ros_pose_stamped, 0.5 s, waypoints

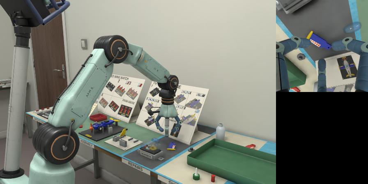R 508 -51 74, 0 1 -100, 83 55 1, 46, tips 0 -33 138, 26 15 132, -26 15 132. Base. Camera -395 -713 518, 71 67 -21, 68 -73 -2
pose: {position: {x: 0.5075, y: -0.0513, z: 0.0739}, orientation: {x: -0.473, y: -0.881, z: -0.005, w: 0.001}}
gripper: {position: 0.0460}
thumb: {thumb_x: 0.0000, thumb_y: -0.0335, thumb_z: 0.1380}
index: {index_x: 0.0259, index_y: 0.0148, index_z: 0.1322}
middle: {middle_x: -0.0257, middle_y: 0.0148, middle_z: 0.1322}
base: {forward: 0.0000, left: 0.0000, turn_left: 0.000}

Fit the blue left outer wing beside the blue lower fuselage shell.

pose: {position: {x: 0.5043, y: -0.0862, z: 0.0308}, orientation: {x: -0.490, y: -0.872, z: -0.001, w: 0.001}}
gripper: {position: 0.0482}
thumb: {thumb_x: 0.0000, thumb_y: -0.0320, thumb_z: 0.1332}
index: {index_x: 0.0279, index_y: 0.0159, index_z: 0.1330}
middle: {middle_x: -0.0275, middle_y: 0.0155, middle_z: 0.1326}
base: {forward: 0.0001, left: -0.0002, turn_left: 0.000}
